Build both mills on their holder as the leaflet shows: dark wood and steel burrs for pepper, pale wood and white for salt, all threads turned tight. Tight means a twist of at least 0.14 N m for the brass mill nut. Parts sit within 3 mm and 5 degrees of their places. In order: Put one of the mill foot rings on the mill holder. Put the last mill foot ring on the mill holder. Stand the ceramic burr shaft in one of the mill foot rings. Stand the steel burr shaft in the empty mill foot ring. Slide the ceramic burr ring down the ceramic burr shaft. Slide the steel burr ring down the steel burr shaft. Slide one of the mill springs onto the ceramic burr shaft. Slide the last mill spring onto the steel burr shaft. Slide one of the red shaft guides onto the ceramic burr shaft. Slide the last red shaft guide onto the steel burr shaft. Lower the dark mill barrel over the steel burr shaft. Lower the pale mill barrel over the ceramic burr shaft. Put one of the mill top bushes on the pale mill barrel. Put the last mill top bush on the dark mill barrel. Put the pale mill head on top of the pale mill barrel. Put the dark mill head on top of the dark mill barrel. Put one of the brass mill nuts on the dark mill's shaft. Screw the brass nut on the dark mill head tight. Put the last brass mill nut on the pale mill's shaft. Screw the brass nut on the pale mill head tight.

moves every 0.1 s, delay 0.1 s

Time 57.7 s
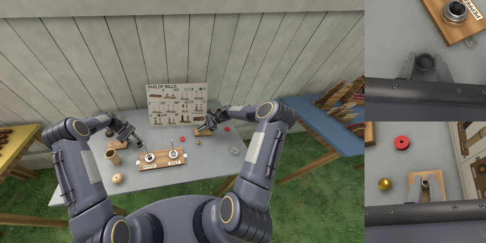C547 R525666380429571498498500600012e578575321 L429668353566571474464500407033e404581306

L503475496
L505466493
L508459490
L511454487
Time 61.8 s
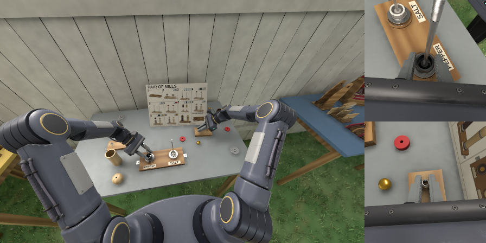C547 R525666380429571498498500600012e577575321 L451661329566570474464500407033e409560292

hold
hold
hold
L500501499
L500502499
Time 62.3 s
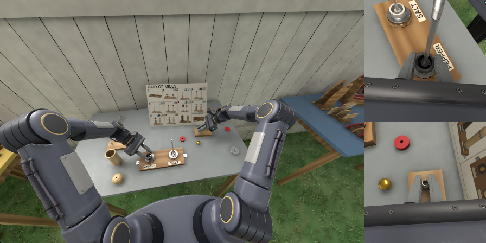C547 R525666380429571498498500600012e577575321 L451661329566571474464500407033e409560293

L500504499
L500504499
L499504499
L499503499
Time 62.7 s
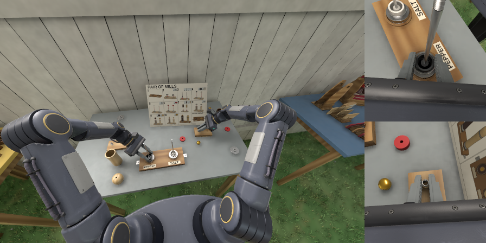C547 R525666380429571498498500600012e577575321 L451663329566570474464500407033e409561294

hold
hold
hold
R500497499 L500500499500500500513
R500493499
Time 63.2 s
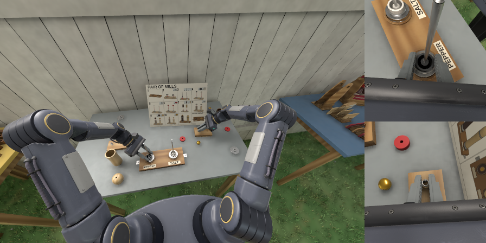C547 R525666380429571498498500600012e577575321 L451664329566571474464500407033e408562294

R500488499
R499484499
R498481497
R496478494 L500499499
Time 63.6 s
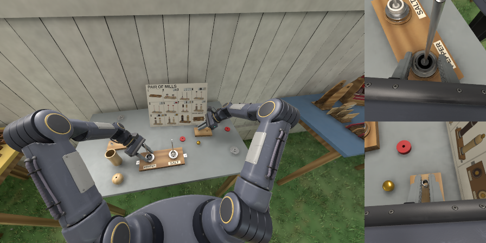C547 R525661380429571498498500600012e577572320 L451664329566571474464500407046e408562294

R491476488500499500500 L498497500
R485475481500498500500 L494494501
R479474473500497500500 L489489503
R474473467500497500500 L484485506500499500489
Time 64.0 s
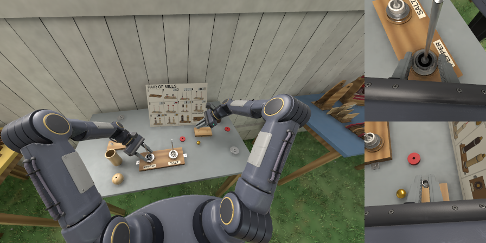C547 R518649372429571497495500600012e575561312 L449662330566570474464500407046e408561293

R472473465500497500500 L478483511500498500500
R471473463500497500500 L473482517500496500500
R472474464500497500500 L469483523500494500500
R472473463500496501500 L465483529500491500500
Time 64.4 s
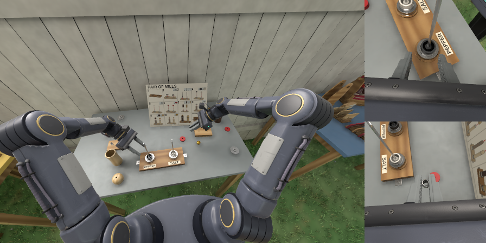C547 R508639359430571494492500600012e573553304 L439655336567570477468500405041e407560292

R472472463500496501500 L463484532500490500500
R472473464499497500500 L462485532500489500500
R474475467499497500500 L460487529500489500500
R478479471500497500500 L458491523501489500500
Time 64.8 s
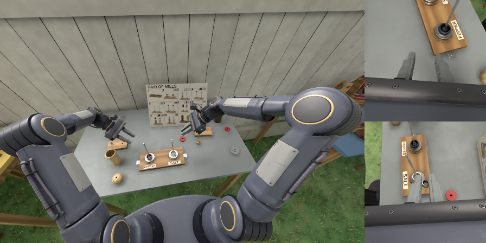C547 R495627344430571491487500599012e570545293 L423649350570571487483499401035e403565293

R484484478 L456498513501489500500
R491490486 L454504503500489500500
R496495493 L453508497500489500500
L451510494500489500500
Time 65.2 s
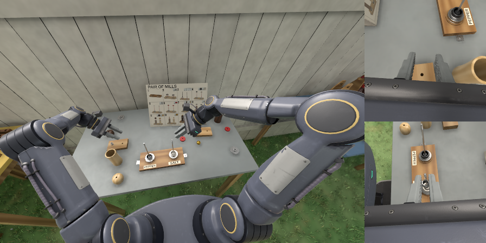C547 R489622336430571489485500599012e569541286 L403649354571570499499500400035e397571294

L455510494500490500500
L461509494500492500500
L472506495501494501500
L483503497501496501500
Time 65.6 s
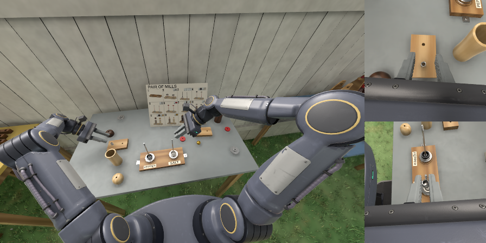C547 R489622336430571489485500599012e569541286 L384653352571570509513499401035e389579292

L493501498
hold
hold
hold
hold
